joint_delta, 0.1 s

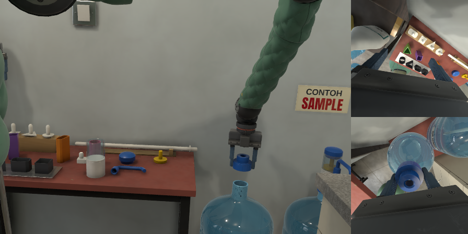R joints 28 98 -76 93 -82 42 -158, 395 -871 798, 0 0 -100, -50 -87 0, 64. L joints 86 28 -92 103 85 -87 75, 739 -14 1058, 0 0 -100, 0 -100 0, 110. Torso joints 788. Camera -591 -287 1238, 92 -30 -24, -30 -95 5

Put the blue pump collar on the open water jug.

R498499498501499496501490 L500499500499500500500500
